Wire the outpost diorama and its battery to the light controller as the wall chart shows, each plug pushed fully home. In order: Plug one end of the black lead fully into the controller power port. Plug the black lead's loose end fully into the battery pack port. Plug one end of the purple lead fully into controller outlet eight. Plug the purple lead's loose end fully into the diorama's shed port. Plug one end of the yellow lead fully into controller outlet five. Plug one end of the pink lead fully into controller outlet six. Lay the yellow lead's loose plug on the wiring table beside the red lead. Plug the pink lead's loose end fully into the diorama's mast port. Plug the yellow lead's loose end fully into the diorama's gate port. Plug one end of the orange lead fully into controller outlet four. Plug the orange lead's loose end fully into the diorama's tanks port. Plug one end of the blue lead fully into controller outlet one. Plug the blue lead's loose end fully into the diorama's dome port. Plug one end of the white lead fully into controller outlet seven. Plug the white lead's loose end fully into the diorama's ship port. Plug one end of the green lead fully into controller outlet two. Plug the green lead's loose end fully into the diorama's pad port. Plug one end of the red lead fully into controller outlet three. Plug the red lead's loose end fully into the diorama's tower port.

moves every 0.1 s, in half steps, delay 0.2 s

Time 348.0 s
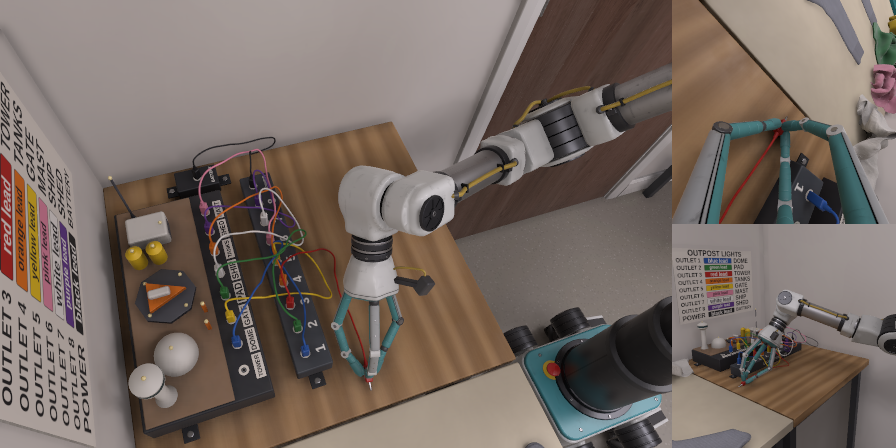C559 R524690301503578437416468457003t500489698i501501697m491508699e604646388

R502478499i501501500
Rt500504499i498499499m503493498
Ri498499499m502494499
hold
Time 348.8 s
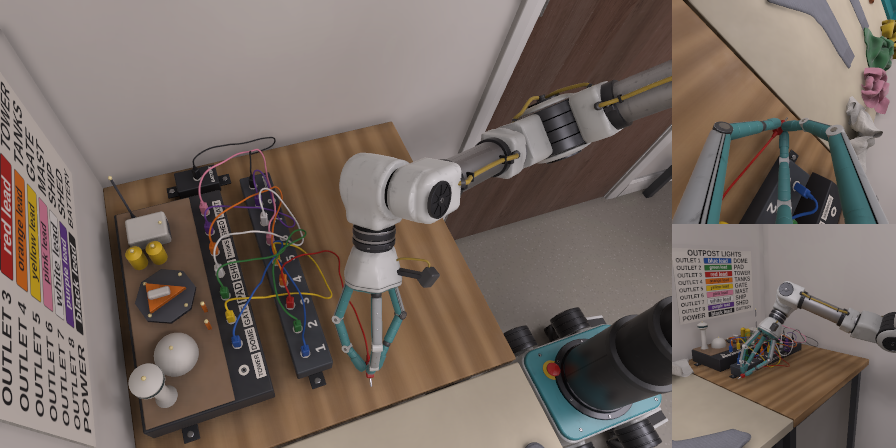C559 R524683301503577437416468457005t500488699i502501698m489506700e602645389

R474396498508476531500t500506498i498498499m507492497
R456382496516456549500t500507498i496497498m508491496
R441388494523440567500t500509497i494497497m510490495
R428418493530430574500
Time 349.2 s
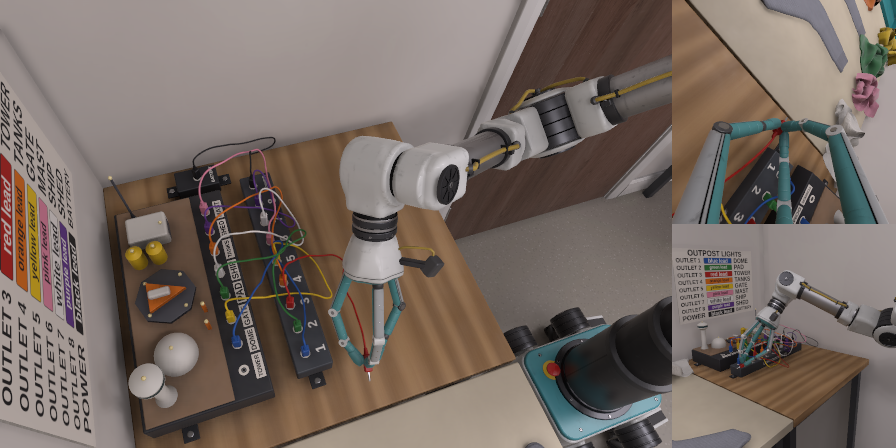C559 R523675301502579438419464453004t500488699i501501697m490506699e598641390

R425454492534424576500t500510497m511490495
R422478492540422574500t500511496i494496497m513489494
R422490492543420572500t500512496i492495497m514488493
R422494492547420567500t500513495i491495496m515487492
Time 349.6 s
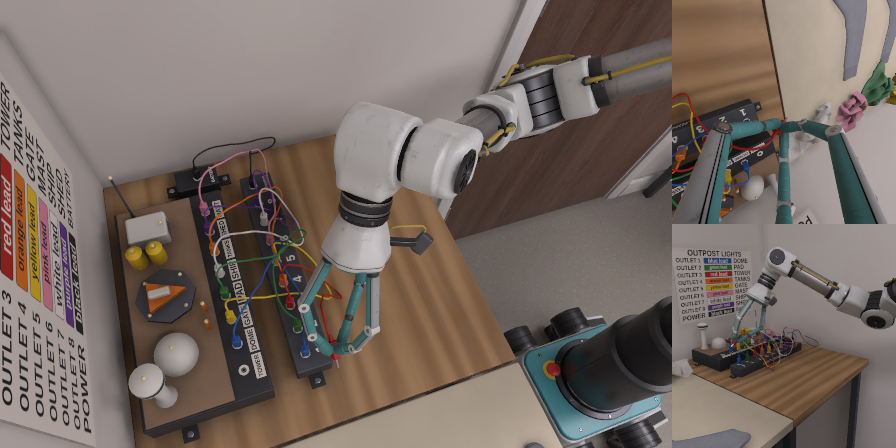C559 R509657301487586451469449420002t500489699i500500696m490506699e585629389

R423498493550420565500
R426498494554420560500
R429500494555424554500
R441512494549436544500
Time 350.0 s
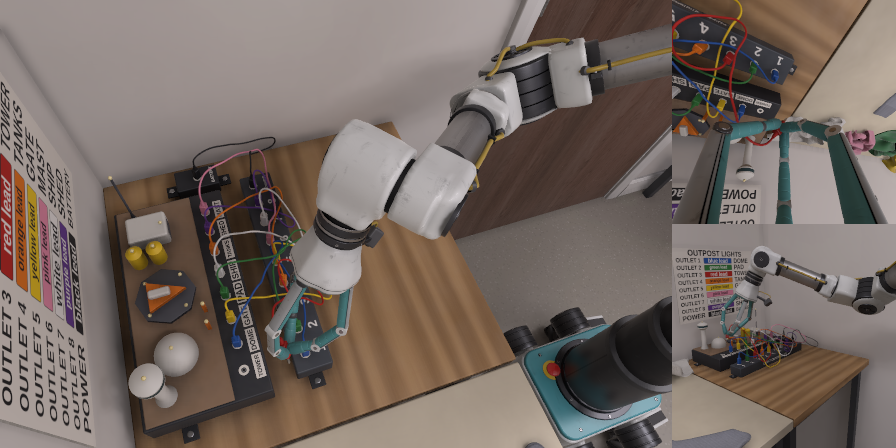C559 R495657301473589463524470408002t500489699i499500696m490506699e577619387

R456530496537452533500
R476556497522472519500
R492572498509488511500t500510496i493496497m514491494
R501572497t500508497i496497498m512493495
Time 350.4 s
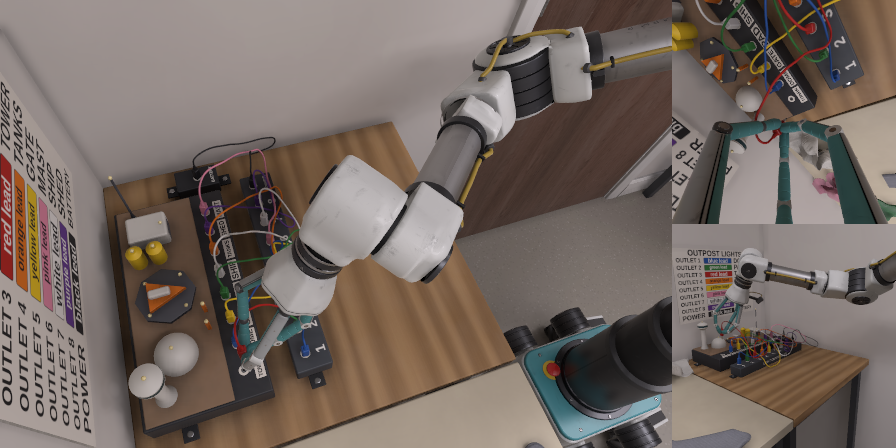C559 R480659301457588478568515428002t500489698i499500696m490506699e573613383

R503556498
R502530499
Ri495497498
hold
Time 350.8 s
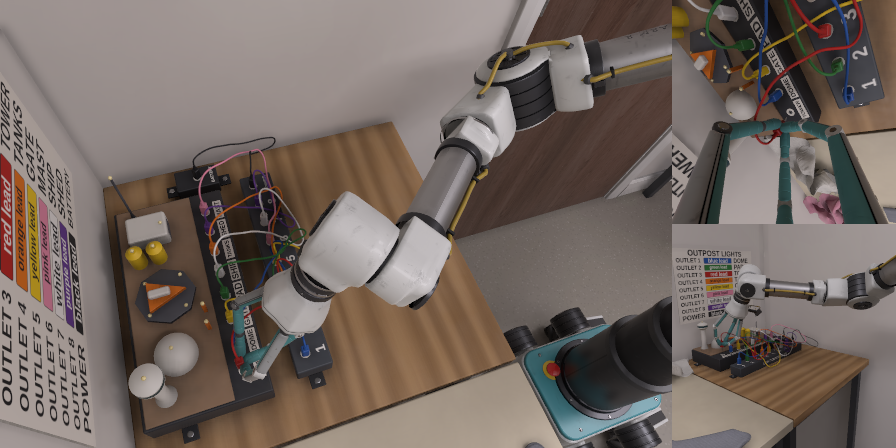C559 R479671300455587479571521433002t500489698i500500696m491507699e575617382

R504498499
hold
hold
R503498501497500499500
R504500502496500498500
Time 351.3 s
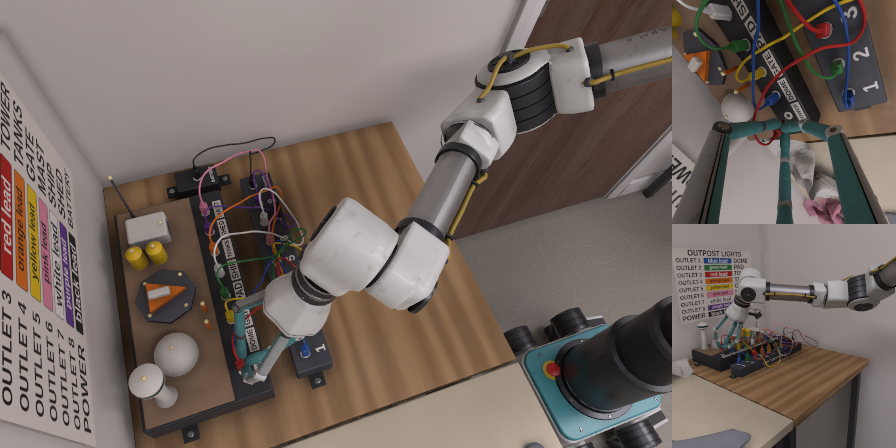C559 R479673301455587479571521433002t500489698i500500696m491507699e575618382

R504502502496500498500
R503502501
R502502499
R502504499
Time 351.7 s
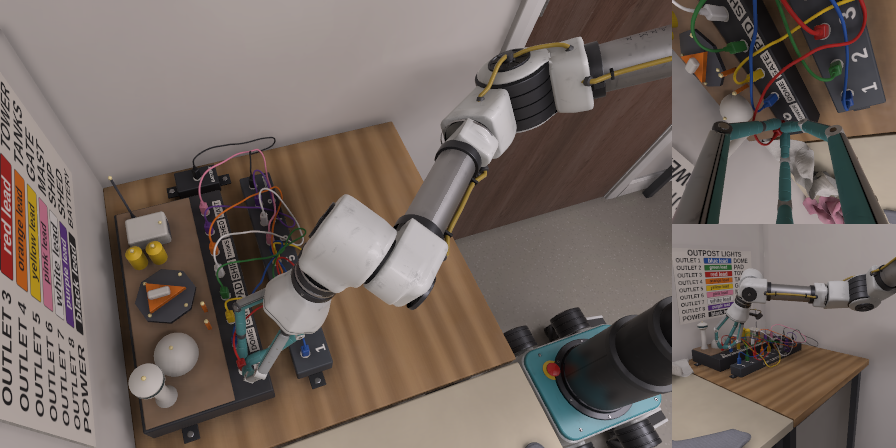C559 R479674301455587478571519432002t500489698i500500696m491507699e576618382

R503504498
R503506498
hold
hold
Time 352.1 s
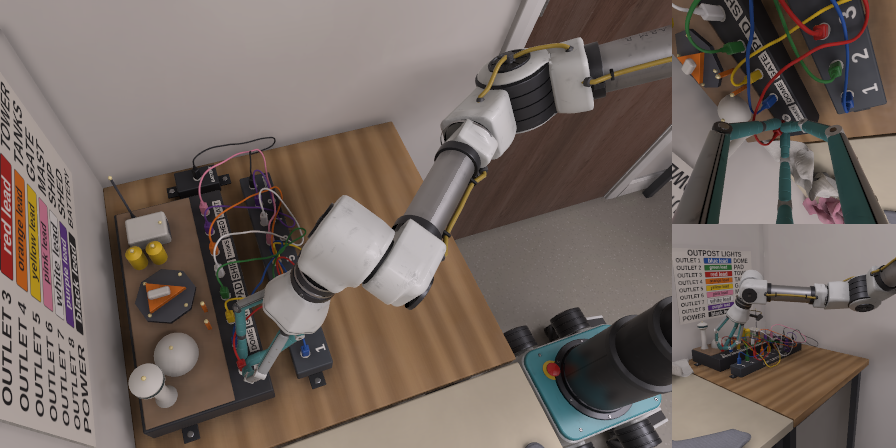C559 R479675301456587477571518432002t500489698i500500696m491507699e576618382

R503498501
hold
hold
hold
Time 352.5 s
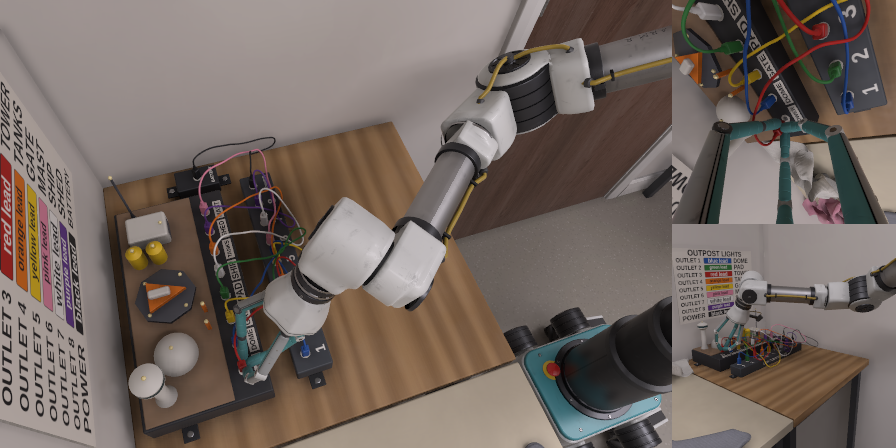C559 R479676301456587477571518432002t500489698i500500696m491507699e576619382

R502500499501500497500
R501502497503500493500
R501504497t500508498i496497498m510492496
R501506497
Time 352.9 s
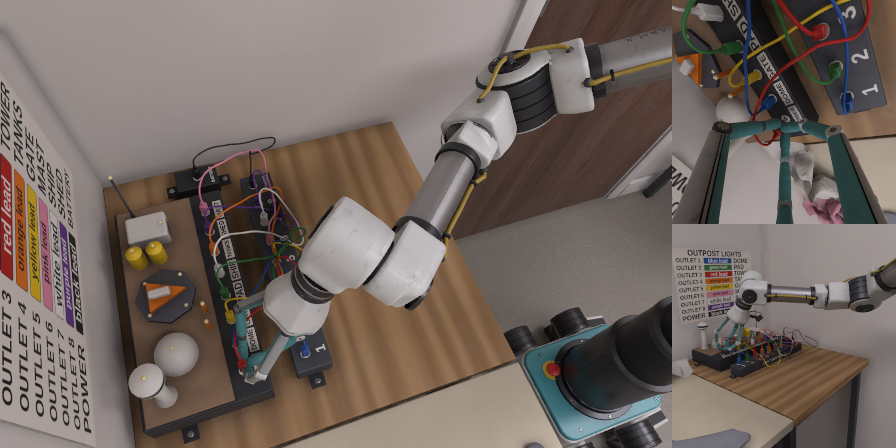C559 R479676301456587477571518432002t500489698i500500696m491507699e576618382

R502508499t500510497i494496497m512491495
Rt500511496i492496497m514490494
R503506498t500512496i492495497
hold
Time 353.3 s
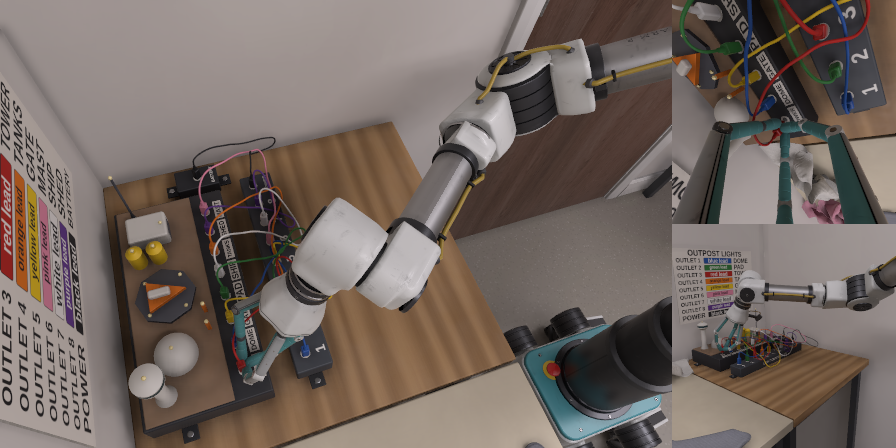C559 R479676301458588478572517432002t500489699i500500696m491507699e575618381

hold
R504506499500494500500
R504506499500490500500
R504506502500486500500
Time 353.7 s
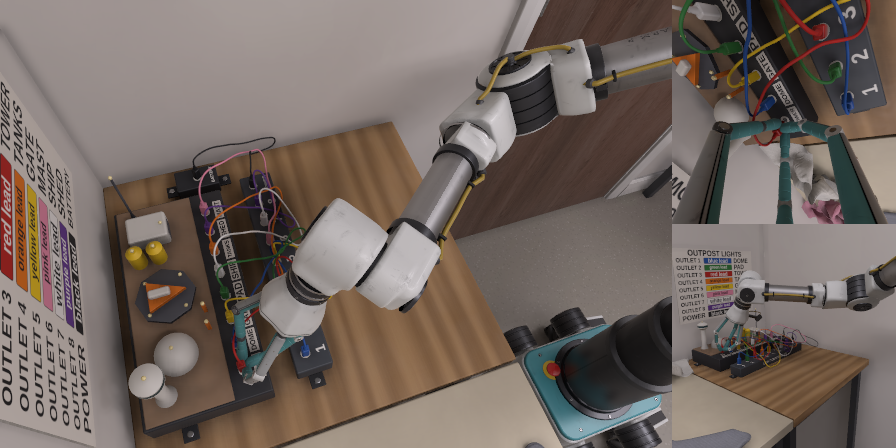C559 R479676301458588478572517432002t500489698i499500696m491507699e575618380

R503504501500484500500
R503500501500488500500
hold
hold
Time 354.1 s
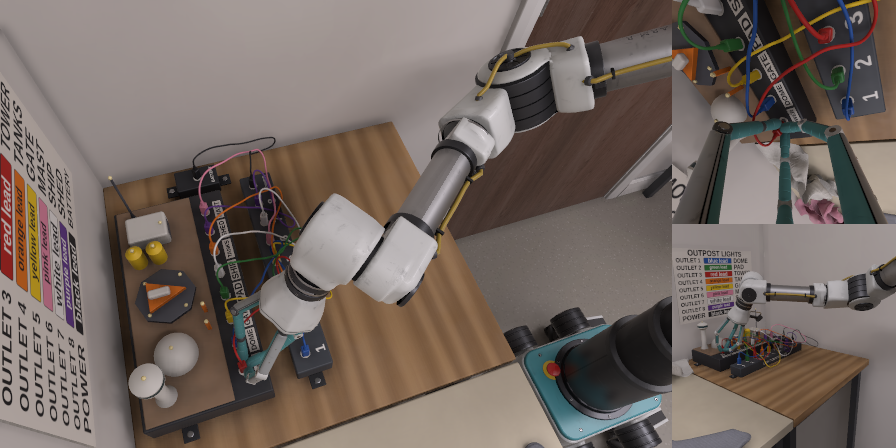C559 R479677301460588475576517438002t500489698i499500696m491507699e575617382

hold
Rt500510497i494496498m513491495
Rt500504498i502501500m506495497
Rt500498501i511506503m498499500
Rt500496501i514508503m496500500
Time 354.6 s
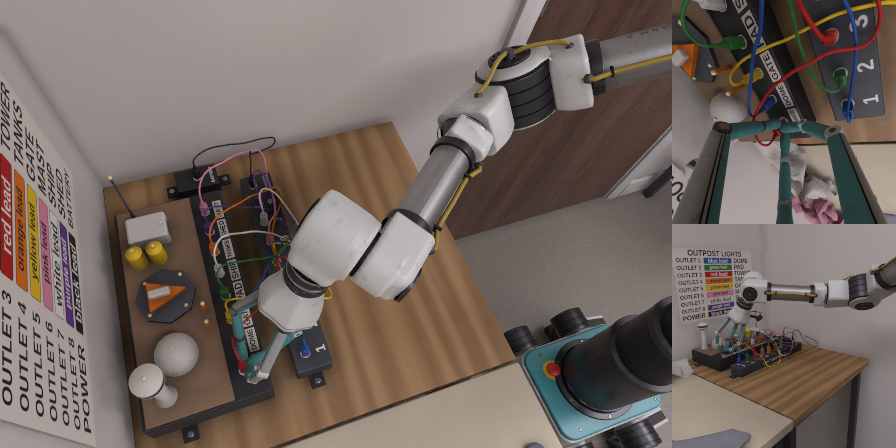C559 R479677301460588473578517440002t500489698i499500696m491507699e575617383

Rt500496501i513507503m495500501
Rt500497501i506503501
Rt500499500i501501500
Rm500501500
